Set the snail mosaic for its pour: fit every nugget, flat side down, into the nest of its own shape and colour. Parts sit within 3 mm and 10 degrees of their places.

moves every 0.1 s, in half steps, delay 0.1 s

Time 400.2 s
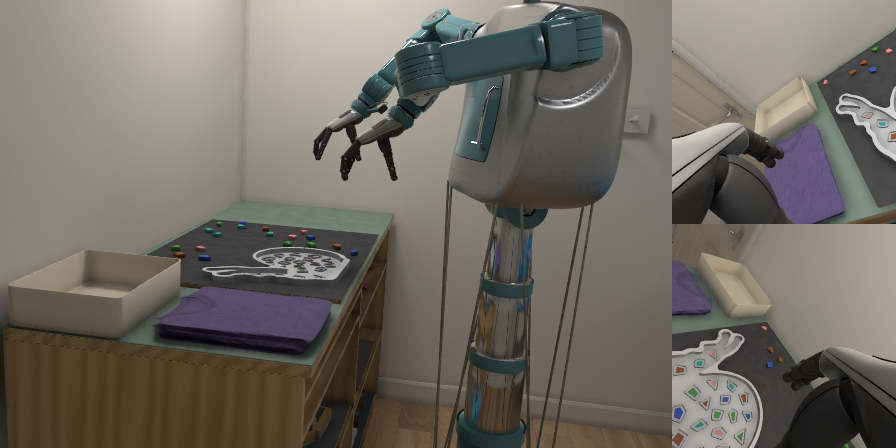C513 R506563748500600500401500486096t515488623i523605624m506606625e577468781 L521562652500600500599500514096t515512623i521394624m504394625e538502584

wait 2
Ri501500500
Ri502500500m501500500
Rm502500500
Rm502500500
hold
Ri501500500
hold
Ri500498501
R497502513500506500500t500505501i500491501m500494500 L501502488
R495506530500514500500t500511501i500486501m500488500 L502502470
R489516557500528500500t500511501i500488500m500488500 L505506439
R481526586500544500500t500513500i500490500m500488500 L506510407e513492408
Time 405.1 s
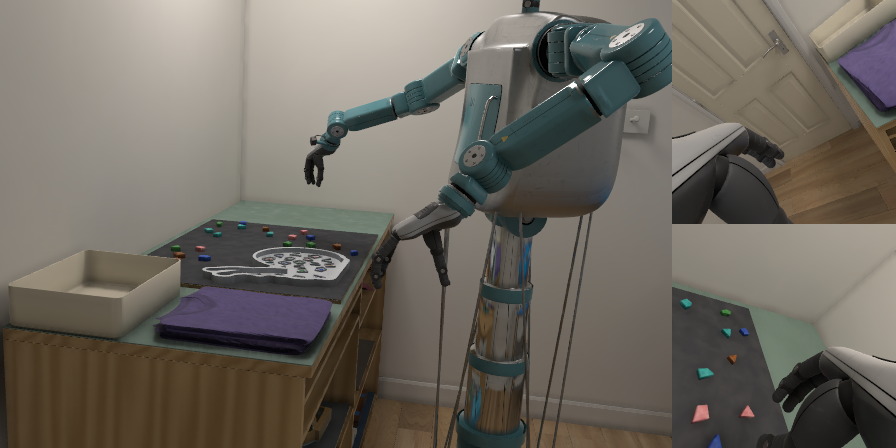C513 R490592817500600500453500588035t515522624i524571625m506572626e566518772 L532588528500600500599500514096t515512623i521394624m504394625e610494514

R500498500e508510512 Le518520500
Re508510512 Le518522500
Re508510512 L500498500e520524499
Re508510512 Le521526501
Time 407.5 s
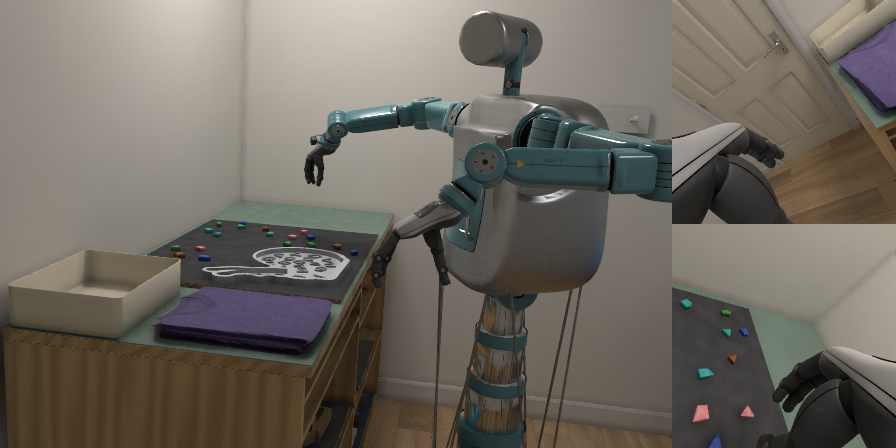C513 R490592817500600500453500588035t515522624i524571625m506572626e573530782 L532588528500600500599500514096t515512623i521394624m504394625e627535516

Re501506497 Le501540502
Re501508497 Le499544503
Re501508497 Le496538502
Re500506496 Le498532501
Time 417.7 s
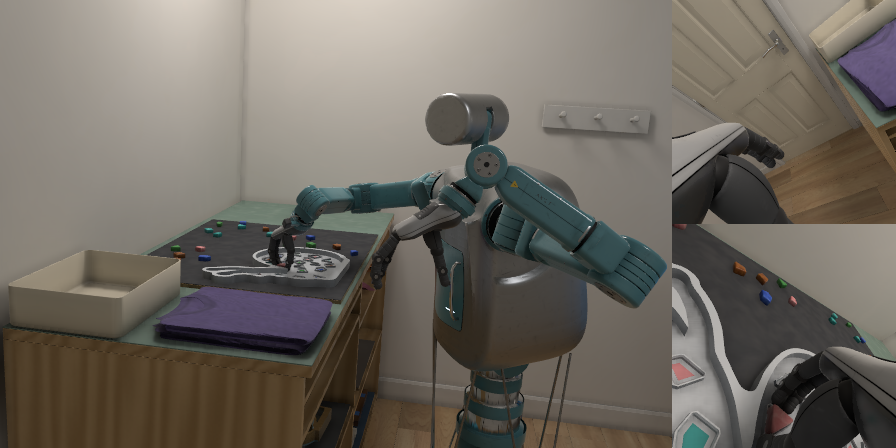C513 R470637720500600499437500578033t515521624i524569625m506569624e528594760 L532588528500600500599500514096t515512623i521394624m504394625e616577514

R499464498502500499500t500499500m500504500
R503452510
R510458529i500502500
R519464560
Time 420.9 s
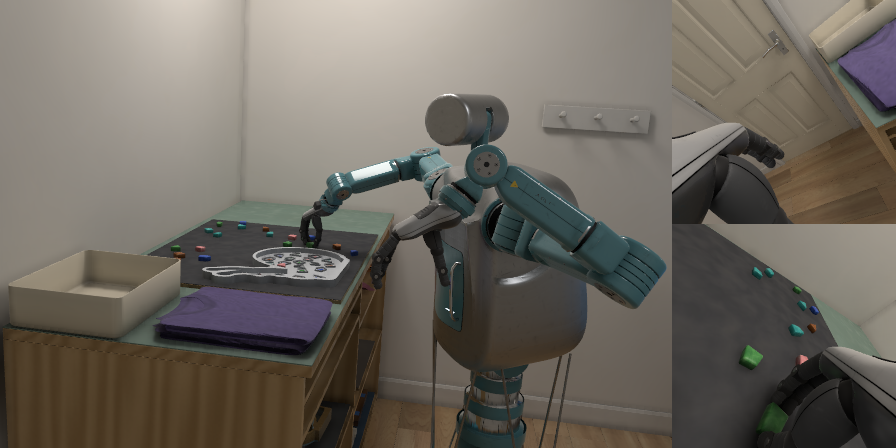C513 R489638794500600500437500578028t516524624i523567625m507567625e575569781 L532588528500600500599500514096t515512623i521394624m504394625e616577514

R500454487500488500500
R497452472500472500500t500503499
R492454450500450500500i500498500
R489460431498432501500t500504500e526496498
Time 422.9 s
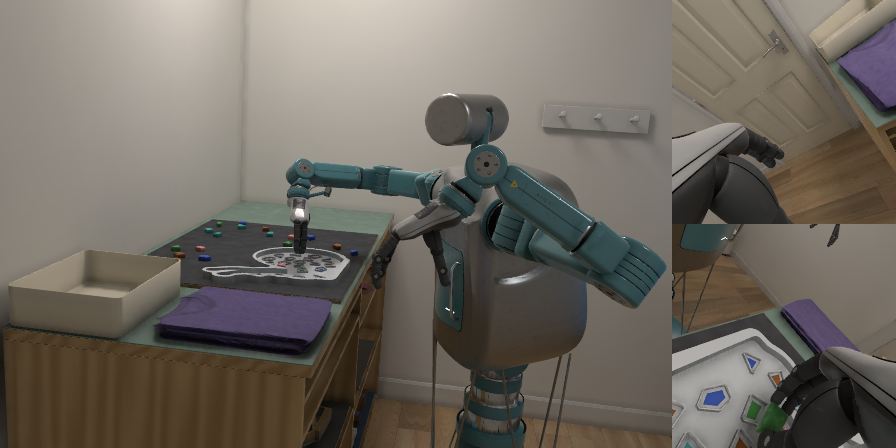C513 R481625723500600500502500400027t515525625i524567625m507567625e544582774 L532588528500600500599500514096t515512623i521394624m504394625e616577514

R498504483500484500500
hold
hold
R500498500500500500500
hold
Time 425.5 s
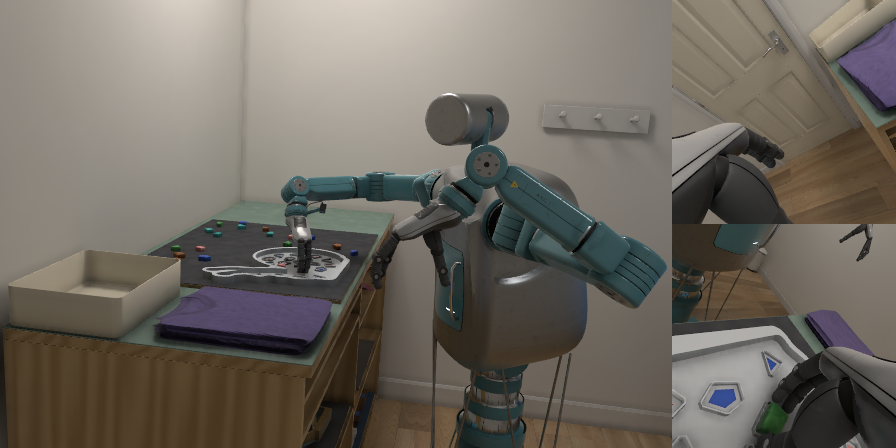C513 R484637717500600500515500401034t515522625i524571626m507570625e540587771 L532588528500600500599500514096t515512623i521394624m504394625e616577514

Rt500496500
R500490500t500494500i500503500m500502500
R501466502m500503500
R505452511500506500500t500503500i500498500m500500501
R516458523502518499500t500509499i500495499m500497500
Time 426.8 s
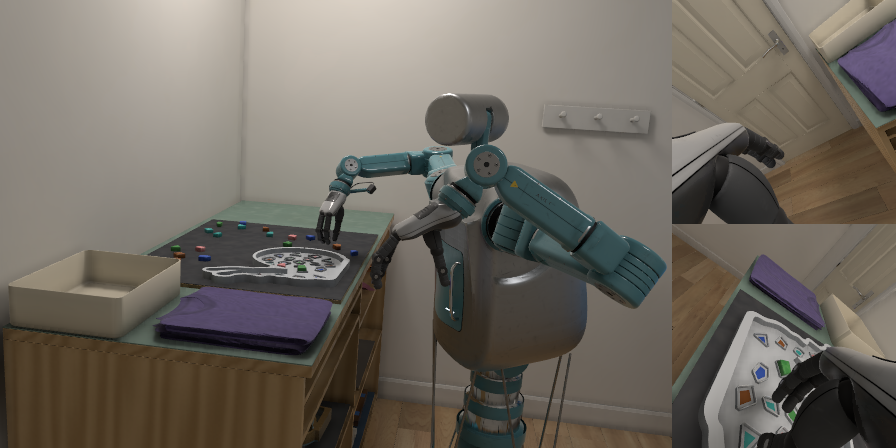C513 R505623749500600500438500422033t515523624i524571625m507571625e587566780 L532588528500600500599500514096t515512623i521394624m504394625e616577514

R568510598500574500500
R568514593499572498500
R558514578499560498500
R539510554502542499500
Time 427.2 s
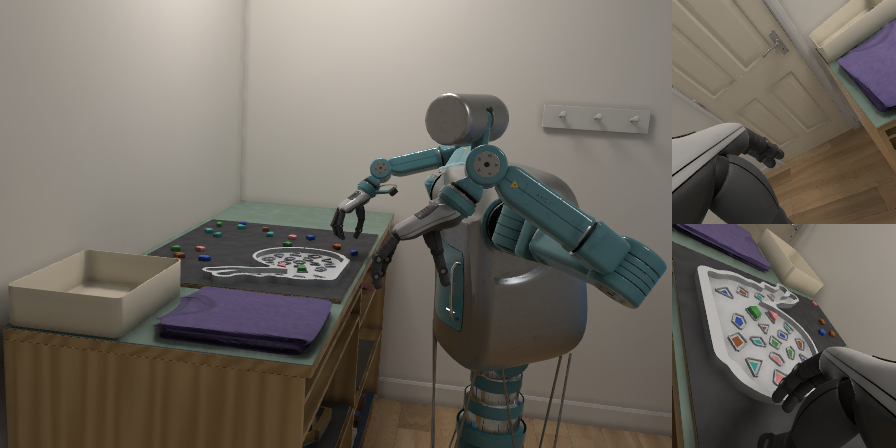C513 R519625770500600499406500466033t515523624i524571625m507571625e609557772 L532588528500600500599500514096t515512623i521394624m504394625e616577514

R521506532502524499500
R509502513
hold
hold
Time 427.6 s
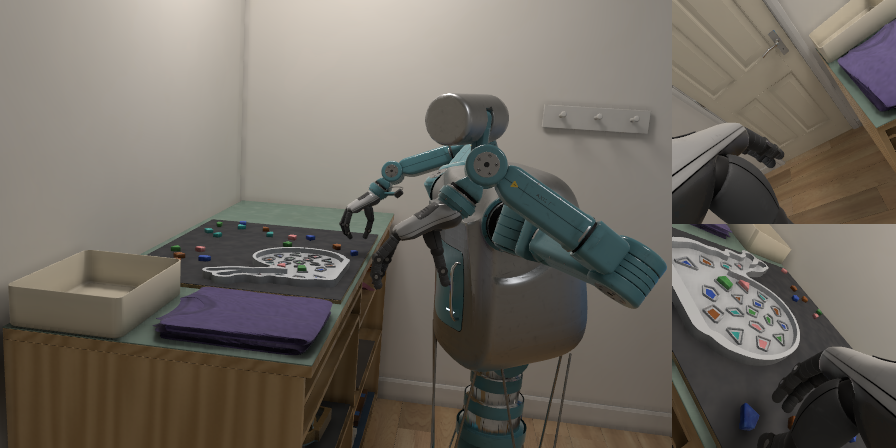C513 R525626778500600499401500487033t515523624i524571625m507571625e613553768 L532588528500600500599500514096t515512623i521394624m504394625e616577514

hold
R492522488
R487542480503502501500
R488548481
R495546489500500500500t500502500i500498500m500497500
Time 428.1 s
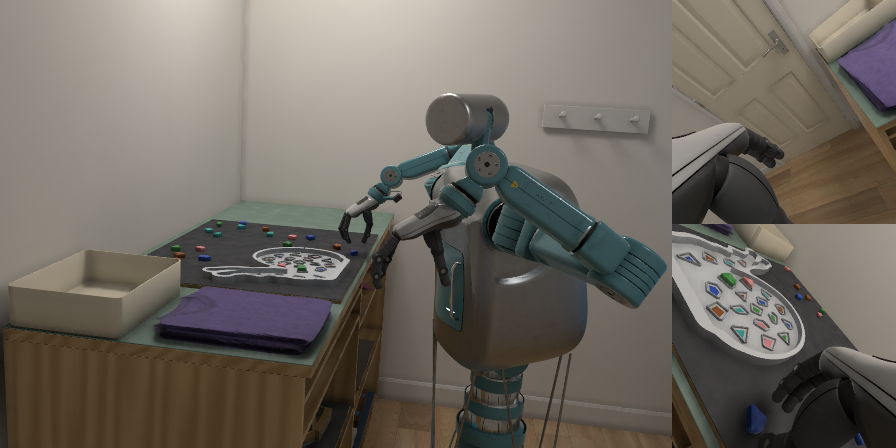C513 R524631776500600500401500487033t515523624i524571625m507571625e611552769 L532588528500600500599500514096t515512623i521394624m504394625e616577514

R497534495t500504500i500496500m500495500
R500518500t500504500m500495500
R500508500t500504500i500496500m500495500
Rt500504500i500496500m500495500
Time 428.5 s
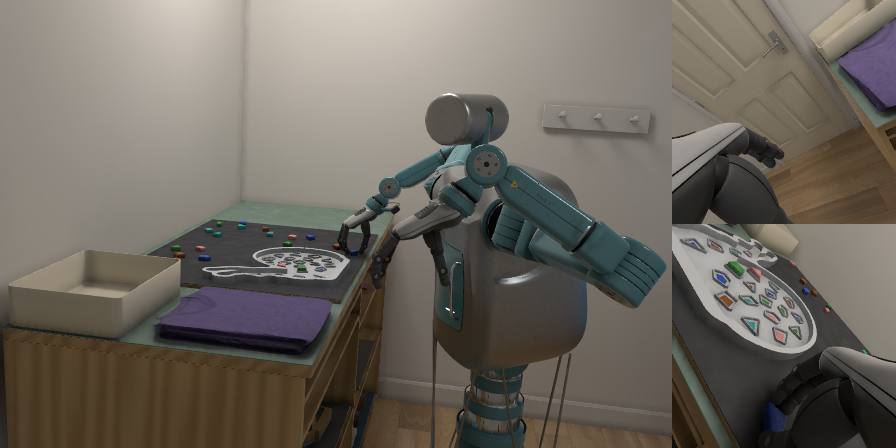C513 R523638775500600500401500487026t515526624i524568625m507567625e607553771 L532588528500600500599500514096t515512623i521394624m504394625e616577514

Ri500496500
Rt500501500i500501500m500499500
R500496500t500503499i499500500m500498499
R500482500
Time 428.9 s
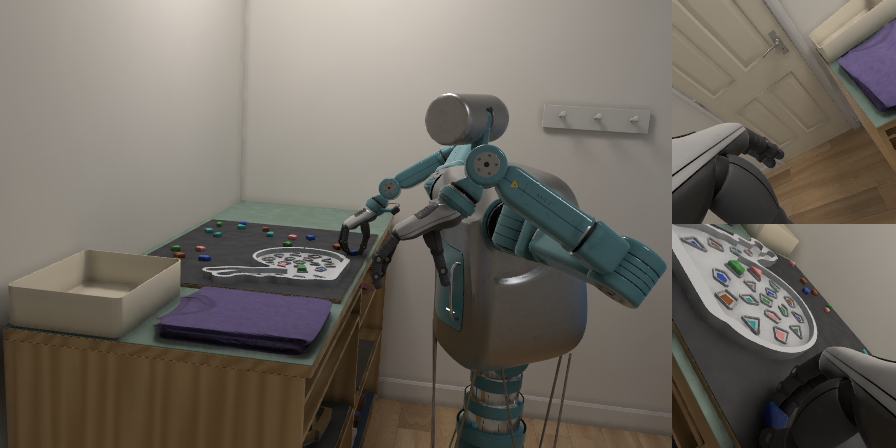C513 R523639775500600500401500487021t515528624i524565625m507564626e607553772 L532588528500600500599500514096t515512623i521394624m504394625e616577514

R497466499t500505499i500498500m500496499
R484454495498494501500
R461450491498488501500
R428452483500478500500
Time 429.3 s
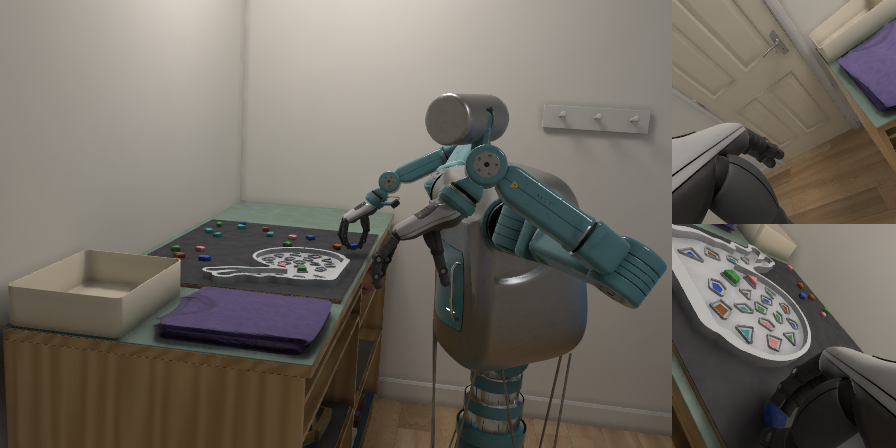C513 R521632774500600500401500486020t515529624i524565625m507563626e609552771 L532588528500600500599500514096t515512623i521394624m504394625e616577514

R402458476500468500500
R389474472500464500500
R386488471500464500500
R386498471500464500500
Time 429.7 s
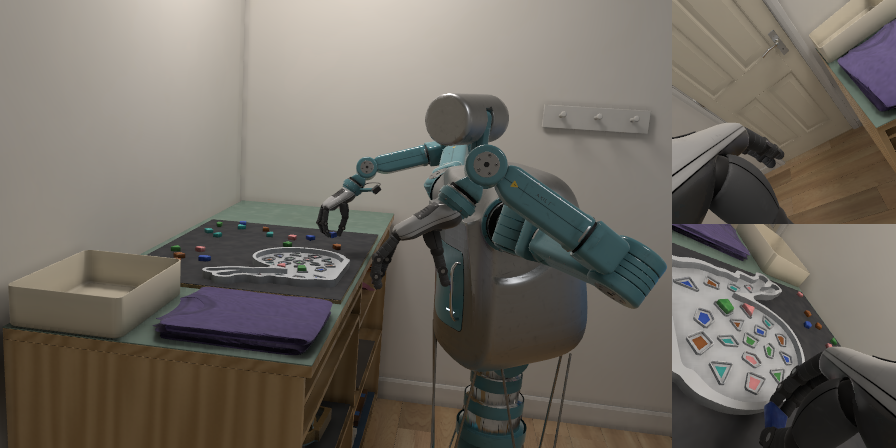C513 R502623769500600500406500465020t515529624i524565625m507563626e594558778 L532588528500600500599500514096t515512623i521394624m504394625e616577514

R387504473501464502500
R390510473501466502500
R395512475501468502500
R421512478501474502500
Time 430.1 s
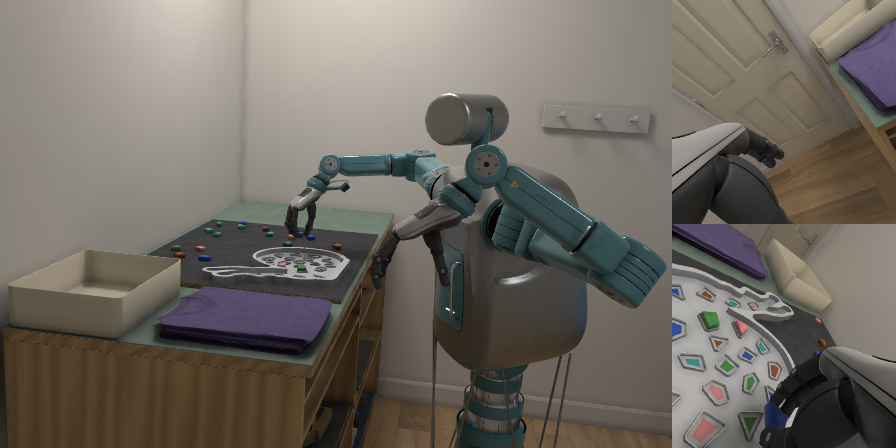C513 R478624763500600500419500441020t515529624i524565625m507563626e567573781 L532588528500600500599500514096t515512623i521394624m504394625e616577514

R450508485501484502500
R477504494
R492500497500498500500
hold
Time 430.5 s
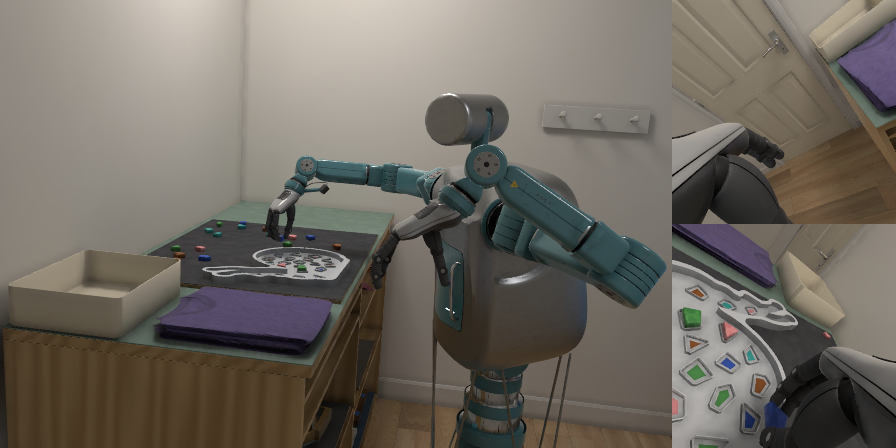C513 R466626759500600500428500431020t515529624i524565625m507563626e552581777 L532588528500600500599500514096t515512623i521394624m504394625e616577514

R500500500
R502504499
R502522490
R502540481503502501500
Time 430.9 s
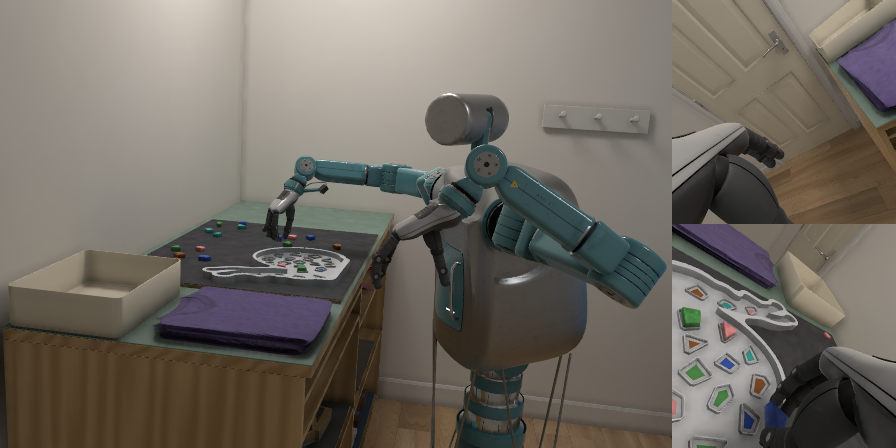C513 R466626759500600500428500431020t515529624i524565625m507563626e552581777 L532588528500600500599500514096t515512623i521394624m504394625e616577514

R501542484
R502534490500500500500
R501524497
R500516500
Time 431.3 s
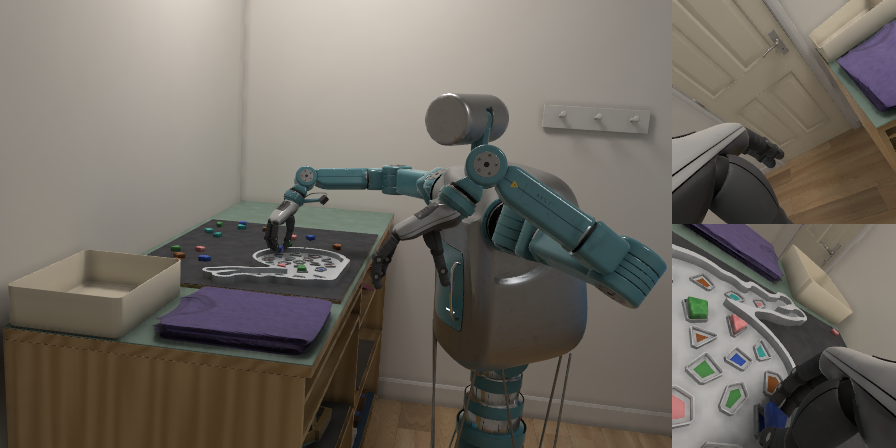C513 R466634756500600501428500431020t515529624i524565625m507563626e552582777 L532588528500600500599500514096t515512623i521394624m504394625e616577514

R500512500
R500510500
hold
hold
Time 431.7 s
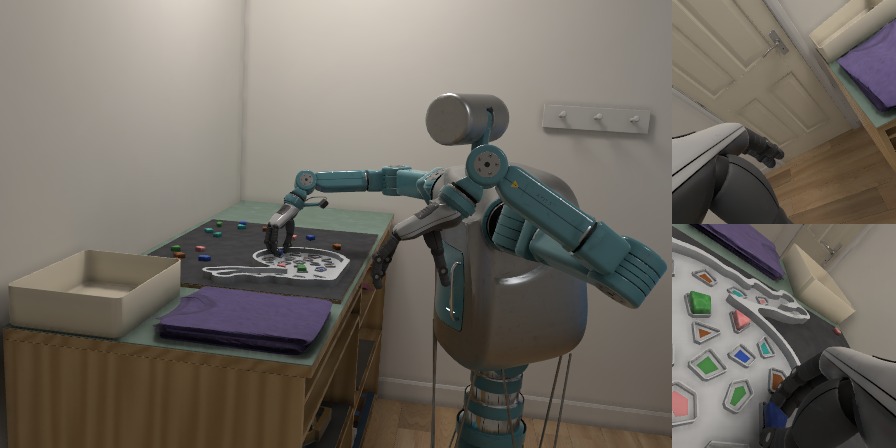C513 R466636756499600500428500431020t515528624i524564625m507562625e552583777 L532588528500600500599500514096t515512623i521394624m504394625e616577514

Rt501504500m500499500
Rt500501500
Rt500499500i500501500m500501500
Ri500502500m500502500
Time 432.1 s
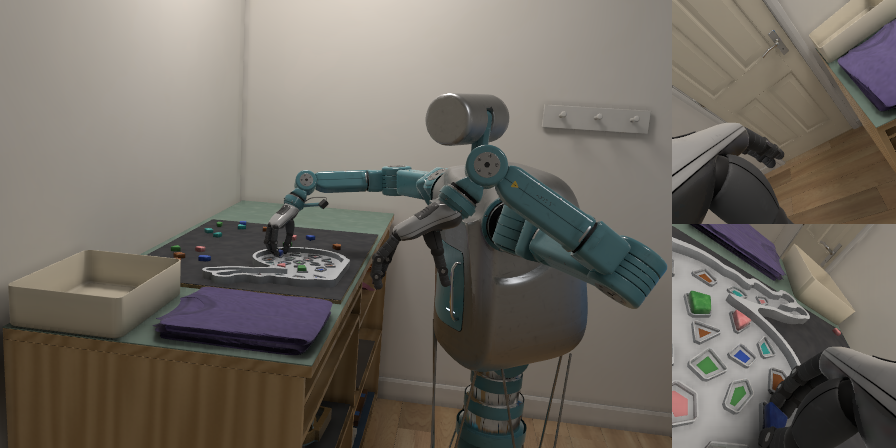C513 R466636756499600500428499431021t516527625i524564625m507562625e552583777 L532588528500600500599500514096t515512623i521394624m504394625e616577514

Rt500499499i500503500m500503500
Rt500498500i500503500m500504501
Rt500497500i500503500m500505501
Rm500505502
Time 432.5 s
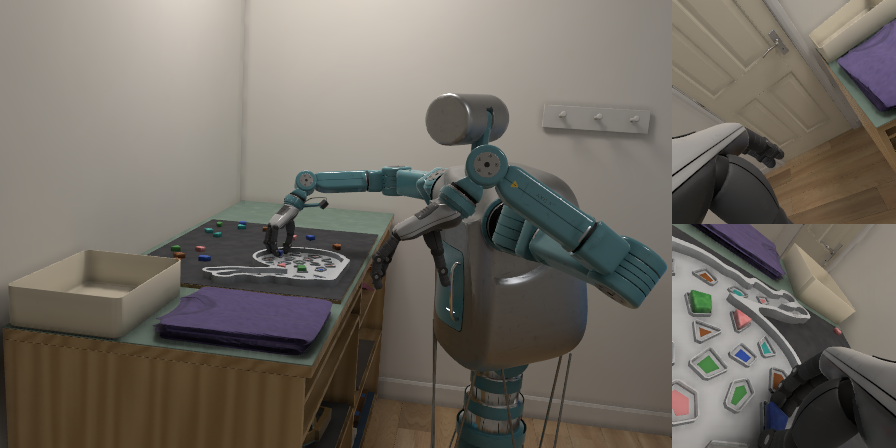C513 R466637756499600500428500431024t516526624i524567625m507563624e552583777 L532588528500600500599500514096t515512623i521394624m504394625e616577514

Rt500499500m500506502
R500504500
R500502500m500507503
R500490500
R499476498499500498500t500504500i500497500m500503503
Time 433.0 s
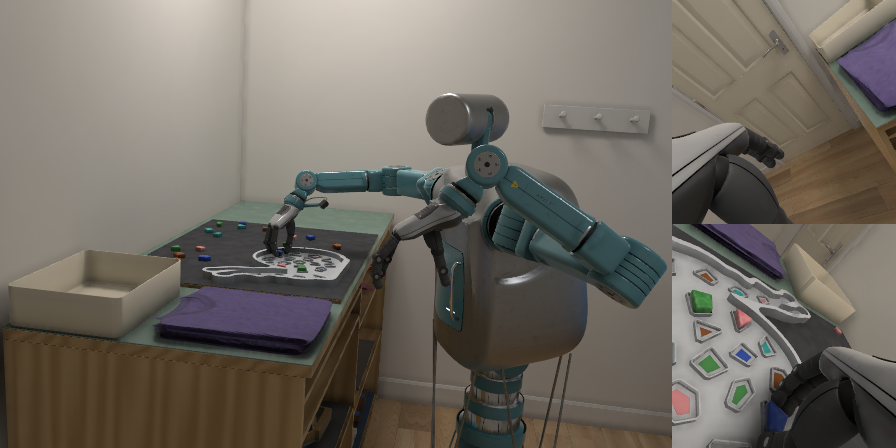C513 R466637756500600500428500431028t516524625i524569625m507565623e553583777 L532588528500600500599500514096t515512623i521394624m504394625e616577514

R497476499t500506500i500495500m500495500
R497488499t499506500i500495500m500493499
R497496499t499505500i500495500m500493499
Rt500505500i500495500m500494500
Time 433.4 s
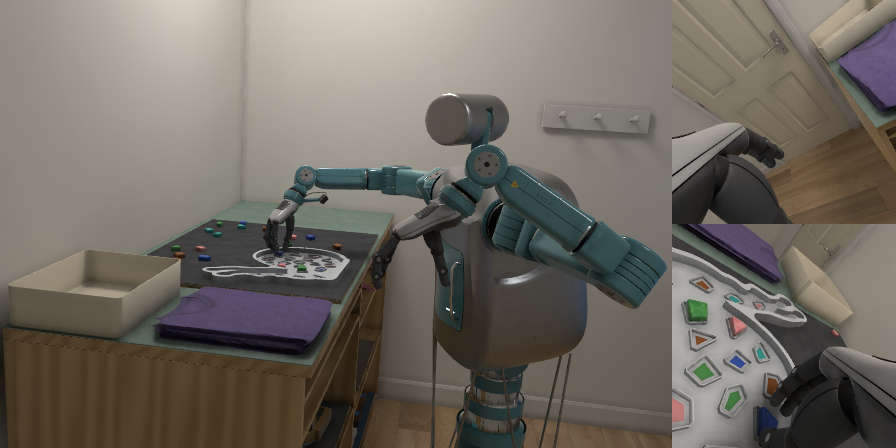C513 R466633756500600500428500431021t516529625i524565625m507565626e552582777 L532588528500600500599500514096t515512623i521394624m504394625e616577514

R500500500t500505500i500495500m500495500
Rt500505500i500495500m500494500
R500502500t500505500i500495500m500494500
R500504500t500505500i500494500m500494500
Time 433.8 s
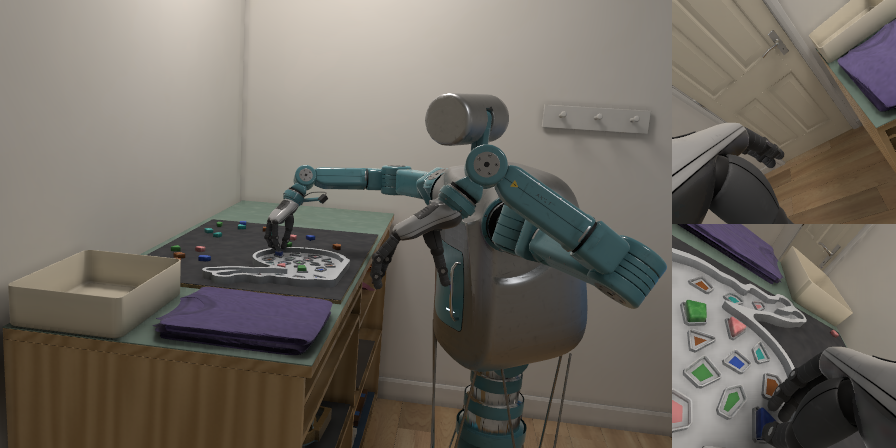C513 R466633755500600500428500431009t515534625i524559626m507558626e552582777 L532588528500600500599500514096t515512623i521394624m504394625e616577514

Rt500505500i500494500m500494500
R500502500t500505500i500494500
R500504500t500502499i500498499m500498499
R500506500t500506498i499496498m499497498
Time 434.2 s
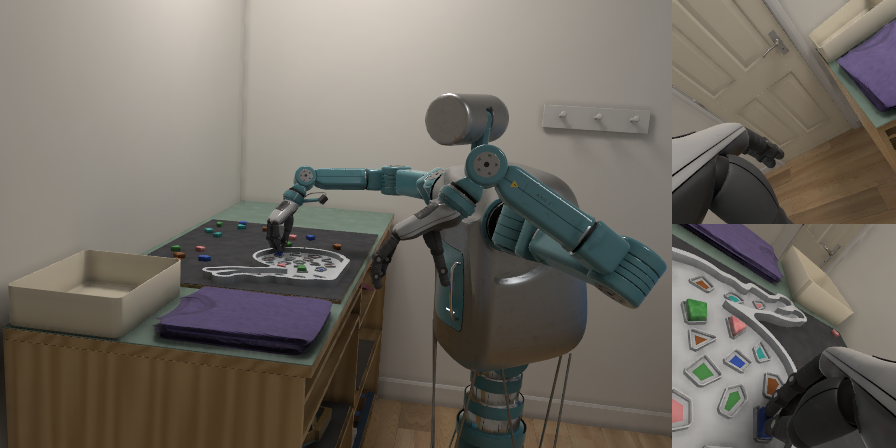C513 R466633755500600500428500431000t515540625i524552626m507551626e552582777 L532588528500600500599500514096t515512623i521394624m504394625e616577514

R500506500t500505499m500498499
R500506500t500506498m500498499
R500508500
R500510500t501505499
Rt501506499
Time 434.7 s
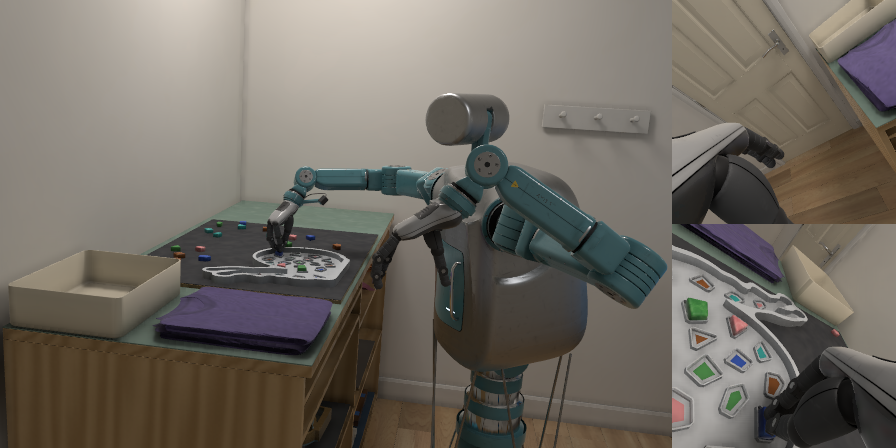C513 R466634755500600500428500431000t515541624i523548625m507550625e552582777 L532588528500600500599500514096t515512623i521394624m504394625e616577514

R498510501
Rt501504499i500501500
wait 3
Rt500504499
Ri501501500
hold
R501506502
R501490502t500503499i500502500m500499500
R502474508500498500500t500502499i501503501m499500500
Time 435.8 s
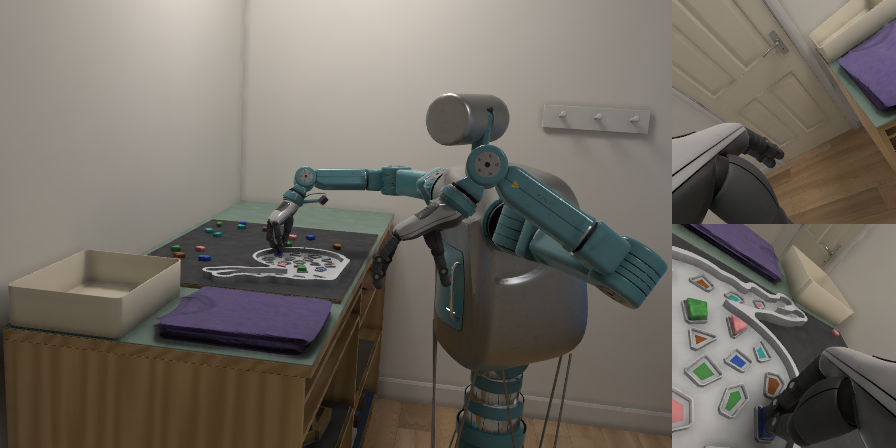C513 R466634755500600500428500431000t515541625i524548625m507550625e552582777 L532588528500600500599500514096t515512623i521394624m504394625e616577514

R509466522500496500500t500496499i501508501m500506500
R522470547500492500500t500489500i502514502m500512501
R537474580500488500500t500486500i501517500m500515500
R544480603500484500500i501515500m500512500
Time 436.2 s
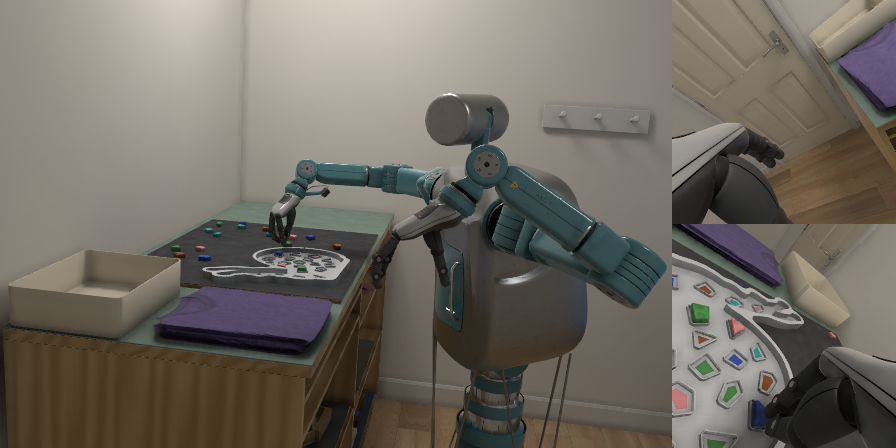C513 R468628761500600500430500429002t515537624i524552626m506556625e553581778 L532588528500600500599500514096t515512623i521394624m504394625e616577514

R549490609500482500500i500510498
R549500609500480500500i499505499
R546506607502482499500
R540512596502484499500
